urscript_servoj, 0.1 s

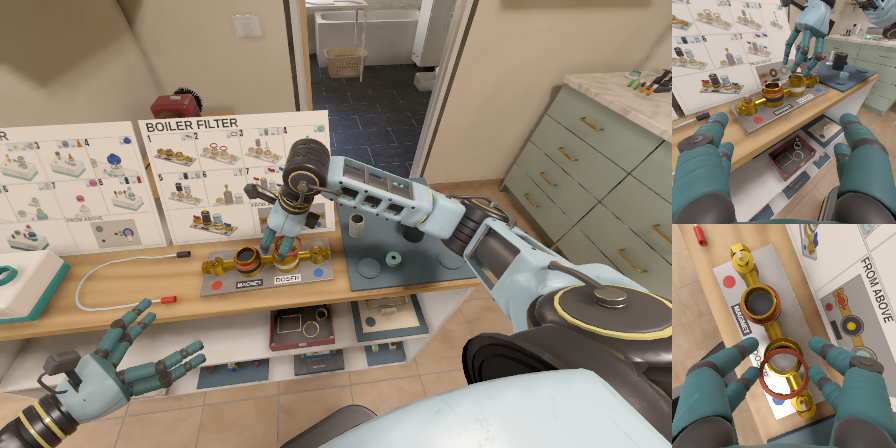R joints 51 36 -52 111 -119 90 -80, 485 -83 97, 24 27 -93, 75 -66 0, 51, tips 19 -34 131, 19 33 131, -19 35 131, -19 -35 131. L joints -28 17 15 135 83 -66 31, 381 147 99, 50 -81 -31, -85 -52 0, 112, tips 19 66 131, 19 -66 131, -19 -66 131, -19 66 131. Torso joints 698. Base. Head -27 49. Camera 122 -35 545, 59 -30 -75, -45 -89 0
servoj([0.8978, 0.6298, -0.9034, 1.9410, -2.0818, 1.5777, -1.3941]) # right
rq_move(138) # right
set_thumb([0.019, -0.034, 0.131]) # right
set_index([0.019, 0.033, 0.131]) # right
set_middle([-0.019, 0.035, 0.131]) # right
set_ring([-0.019, -0.035, 0.131]) # right
servoj([-0.4895, 0.2972, 0.2618, 2.3572, 1.4452, -1.1598, 0.5335]) # left
rq_move(0) # left
set_thumb([0.019, 0.066, 0.131]) # left
set_index([0.019, -0.066, 0.131]) # left
set_middle([-0.019, -0.066, 0.131]) # left
set_ring([-0.019, 0.066, 0.131]) # left
set_torso([0.698])
set_base([0.000, 0.000, 0.0000])
set_head([-0.4695, 0.8510])

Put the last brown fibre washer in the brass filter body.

servoj([0.8991, 0.5968, -0.9264, 1.8944, -2.0968, 1.5462, -1.4277]) # right
set_index([0.019, 0.034, 0.131]) # right
set_middle([-0.019, 0.028, 0.130]) # right
set_ring([-0.019, -0.028, 0.130]) # right
servoj([-0.4900, 0.2971, 0.2621, 2.3574, 1.4466, -1.1604, 0.5325]) # left
set_base([0.000, 0.000, 0.0003])
